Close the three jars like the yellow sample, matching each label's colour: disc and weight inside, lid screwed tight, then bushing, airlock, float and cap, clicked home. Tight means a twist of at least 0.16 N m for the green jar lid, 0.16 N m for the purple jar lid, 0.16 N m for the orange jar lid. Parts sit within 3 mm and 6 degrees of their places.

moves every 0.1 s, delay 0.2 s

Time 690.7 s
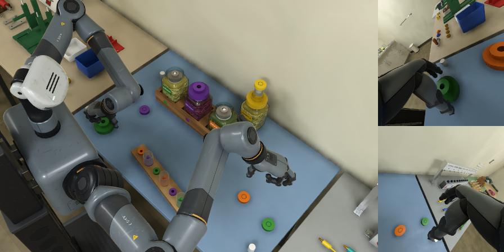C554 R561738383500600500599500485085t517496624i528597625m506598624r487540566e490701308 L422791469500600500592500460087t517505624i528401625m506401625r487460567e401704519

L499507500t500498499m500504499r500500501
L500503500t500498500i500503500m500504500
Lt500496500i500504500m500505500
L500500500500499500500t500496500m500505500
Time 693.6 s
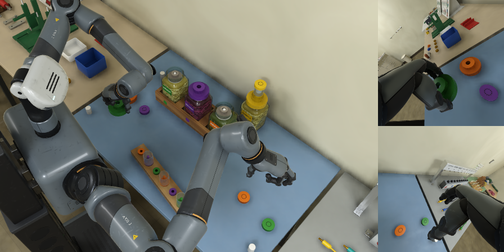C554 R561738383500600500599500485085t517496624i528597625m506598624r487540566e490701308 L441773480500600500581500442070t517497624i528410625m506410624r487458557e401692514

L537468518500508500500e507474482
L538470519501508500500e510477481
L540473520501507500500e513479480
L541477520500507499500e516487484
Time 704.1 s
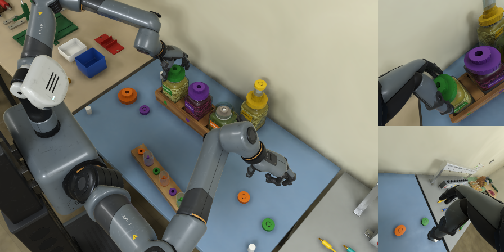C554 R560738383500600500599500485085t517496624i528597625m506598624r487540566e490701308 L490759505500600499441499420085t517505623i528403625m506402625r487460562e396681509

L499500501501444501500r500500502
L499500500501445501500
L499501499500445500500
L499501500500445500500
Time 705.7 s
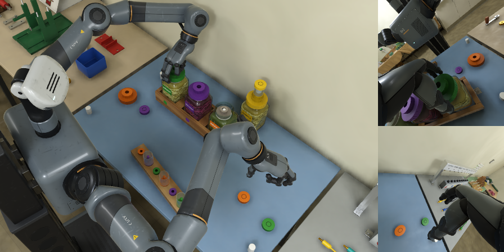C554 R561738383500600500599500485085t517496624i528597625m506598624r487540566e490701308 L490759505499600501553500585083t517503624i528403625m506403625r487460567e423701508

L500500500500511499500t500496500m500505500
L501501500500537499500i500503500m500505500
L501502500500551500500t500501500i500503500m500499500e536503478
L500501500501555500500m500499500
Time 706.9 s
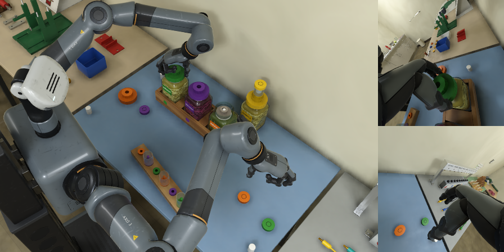C554 R561738383500600500599500485085t517496624i528597625m506598624r487540566e490701308 L490760505500600499594500467070t517496624i528410625m506410624r487460563e429691498

L500499500501554500500e469480509
L501499500500554500500t501483500i499507501r500499497
L501499500500554500500
L500499499500554500500e456496517
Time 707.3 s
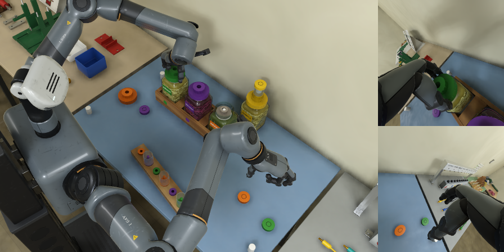C554 R561738383499600500599500485085t517496624i528597625m506598624r487540566e490701308 L490760505500600500539500408069t516496624i528410625m506411624r487460559e418682500

L500499499501555500500t502483500r500499499
L500499499501555500500
L500499499500552499500
L500499499500548499500
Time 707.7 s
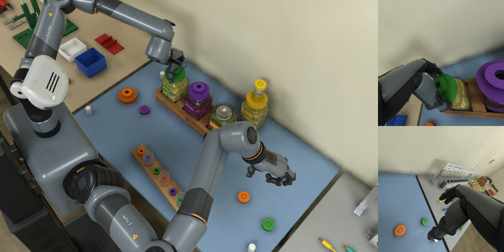C554 R561738383499600500599501486085t517496624i528597625m506598624r487540566e490701308 L490760505499600500458500409069t516496624i528410625m506410624r487458557e399680508

L501499499500541500500
L502499499500523500500e488508504
L501499499501508499500t496483499r500499500
hold
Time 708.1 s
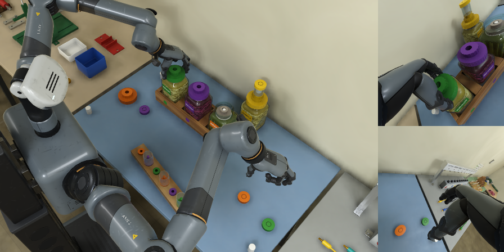C554 R560738384500600500599500486085t517496624i528597625m506598624r487540566e490701308 L490760505499600500409499458069t521496624i527410625m506410624r487458557e384688515

Lt494483499
Lt496489500i500503500m500506500
L500499501500500500500t499497500i500501500m500501500
Lt500501500i500499500m500499500
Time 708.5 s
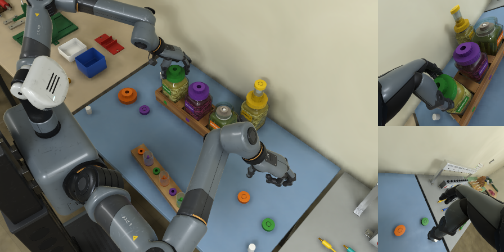C554 R561738383500600500599500485085t517496624i528597625m506598624r487540566e490701308 L490760505500600500407500464069t521497624i527412626m506411624r486457557e383688514

Lt500501500i500498500m500499500
Lt500501500i500497500m500498500
Lt500502500i500497500m500497500
L500501500t499505500i501494500m500493500r500501502
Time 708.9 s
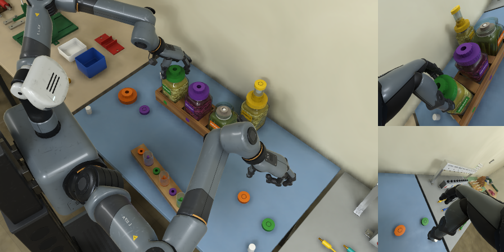C554 R561738383500600500599500485085t517496624i528597625m506598624r487540566e490701308 L491760505500600500407500464073t521499624i527410626m506410625r486457557e383688514

Lt497505500r500501505
Lt497503500r500501505
L499500500500495500500t497501500i500499499r500501505
L499500500499478501500r500501505
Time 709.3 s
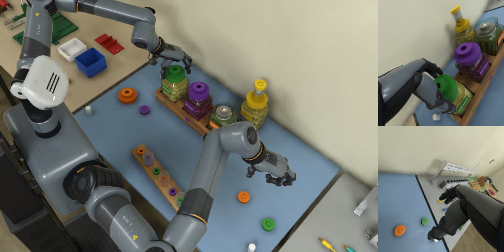C554 R561738383500600500599500485085t517496624i528597625m506598624r487540566e490701308 L491760505500600500407500464084t519504624i528404625m506403625r487458560e383688514

L500500500499461501500r500501504
L501500499500452500500i500499500e537479485
L501500500501448500500t499498500i500502500m500502500
L501499501501446500500t499495500i499505500m500505500
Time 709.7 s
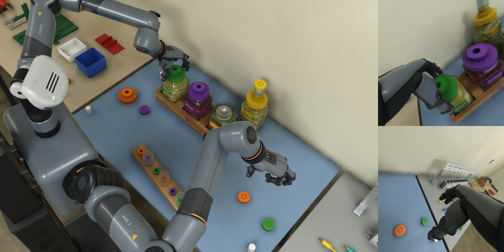C554 R560738383500600500599500485085t517496624i528597625m506598624r487540566e490701308 L490760505499600499428499430085t517505624i528403625m506403625r487459566e388685512

L500500501500446500500t500495500e547494479
L500500500500463500500t500496500i500505500m500505500
L500500499501486501500t500496500i499505500m500505500
Lt500496500i499505500m500505500
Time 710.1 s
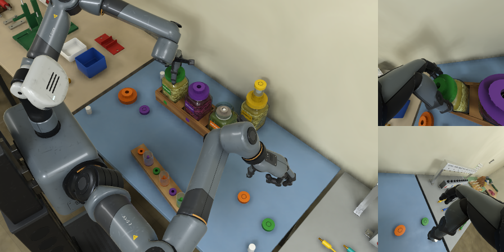C554 R561738383500600500599500485085t517496624i528597625m506598624r487540566e490701308 L491760505501600499501499400075t517499624i528408625m506408625r487459566e410679503

Lt500499500i500501500m500500499
L499500500500501500500t500495501i500502501m500502500
L499500499500502500500t500488501i500505501m500505500r500500497
L499500499500519500500t500483500i499508500m500508500
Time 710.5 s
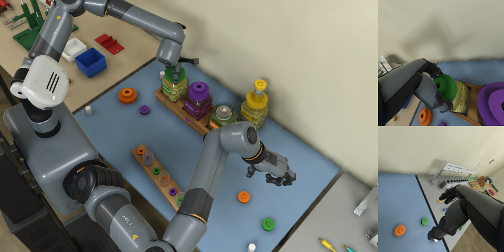C554 R561738383500600500599500485085t517496624i528597625m506598624r487540566e490701308 L491760505500600500503500400072t517498624i527411625m506409624r487459566e411679503

L499500500500540500500i499509500r500500497
L499500500500552500500t497486500r500500497
L497500500501555500500t491487499m500509499
L496500501501552500500t488487499i500507500r500500497e456515516
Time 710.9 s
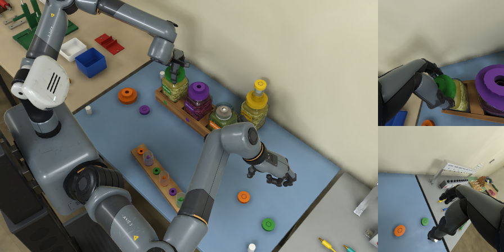C554 R561738383499600500599501485085t517496624i528597625m506598624r487540566e490701308 L491760505500600499465499406067t524495624i527412625m506410625r487459563e404680506

R498499502 L496501502500549500500i500506500r500500497e463518513
L498500502500539499500
R500500501 L499500502500521499500t491486500i500508500m501508500r500499498
R500500499 L500500501
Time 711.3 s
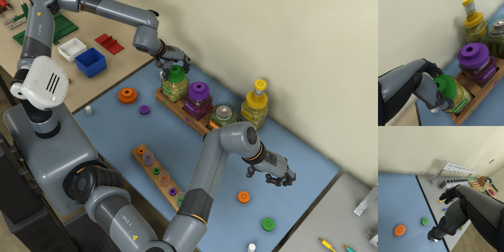C554 R560738383500600500599500485085t517496624i528597625m506598624r487540566e490701308 L490760505499600500411499454069t519496624i527411625m506410624r487459559e386686513

hold
R500500499 Li500508500r500499499
Lt497491500i500504500m500504500
L500500501500501500500t500499500i500501500m500501500r500501500
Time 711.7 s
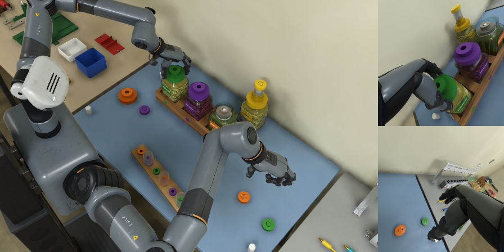C554 R560738383500600500599500486085t517496624i528597625m506598624r487540566e490701308 L490760505500600500407500463069t517497624i527412625m506410625r487458558e383688514

L500500501t501501500i500499500m500499500r500501501
Lt500501500i500498500m500498500
Lt499502500i500497500m500498500
Lt499502500i500497500m500497500
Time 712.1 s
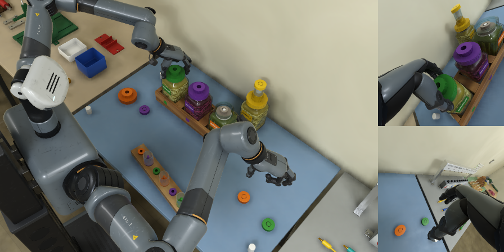C554 R560738383500600500599500485085t517496624i528597625m506598624r487540566e490701308 L490760505499600500407500463072t519499624i527411625m506409625r487459558e383688514

Lt499505500i501494500m500494500r500501503
Lr500501505
Lt499502500i500496500r500501506
L500495500r500500505
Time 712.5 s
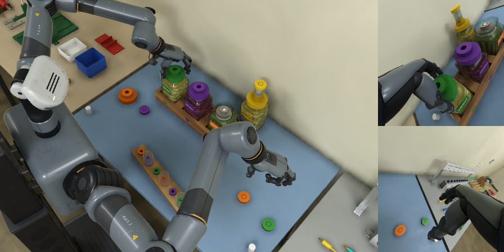C554 R560738383500600500599500485085t517496624i528597625m506598624r487540566e490701308 L490760505500600500407500464082t517503624i528405625m506404625r487459560e383688514

L500487500
L498478500500498500500t500501500i500498500m500498500r500500502
L495473500500494500500
L485473499500489500500t500501500i500499500r500500501
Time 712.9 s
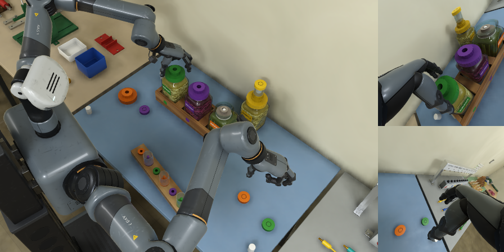C554 R560738383500600500599500485085t517496624i528597625m506598624r487540566e490701308 L490756505500600500407500463085t517504624i528402625m506403625r487460565e383688514

L470477500500485500500
L457486500500483500500
L449498501500482500500
L449512501500481500500e461510495
